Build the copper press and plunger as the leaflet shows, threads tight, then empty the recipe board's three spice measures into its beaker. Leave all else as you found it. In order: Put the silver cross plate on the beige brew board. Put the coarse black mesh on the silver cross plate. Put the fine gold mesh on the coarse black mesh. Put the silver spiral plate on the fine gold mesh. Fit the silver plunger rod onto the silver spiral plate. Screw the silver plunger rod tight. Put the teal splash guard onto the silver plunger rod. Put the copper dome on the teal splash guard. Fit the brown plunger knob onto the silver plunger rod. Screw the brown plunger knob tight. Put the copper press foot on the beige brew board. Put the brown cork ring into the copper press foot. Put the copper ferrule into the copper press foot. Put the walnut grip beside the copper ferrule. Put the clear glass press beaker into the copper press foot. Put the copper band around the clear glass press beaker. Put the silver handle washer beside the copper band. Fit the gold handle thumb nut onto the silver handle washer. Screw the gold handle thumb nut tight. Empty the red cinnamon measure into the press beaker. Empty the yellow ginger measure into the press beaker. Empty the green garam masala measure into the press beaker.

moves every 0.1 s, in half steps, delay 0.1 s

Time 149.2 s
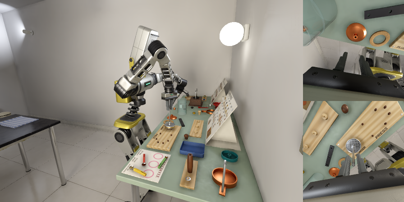C515 R532587511500600500431500428020e513488457 L545595574458589517462500408037e548536633

R499502498500388500500
R500500500500388500500
R500500500500386500500
R500500500500386500500
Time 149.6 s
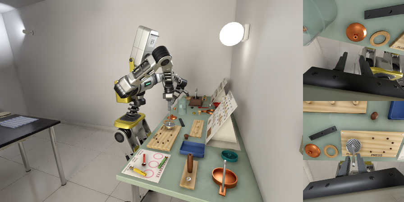C515 R532587511500600500507500400020e517496450 L545595574458589517462500408037e548536633

R500500500500386500500e512530480
R500500500500388500500
R500500500500388500500
R499500498500386500500
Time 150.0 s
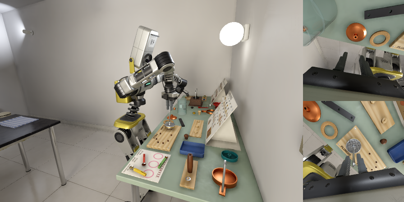C515 R532587511500600500579500439020e520503446 L545595574458589517462500408037e548536633

R502500499500386500500e509526486
R500500500500412500500
R500500500500456500500
R500502500500488500480
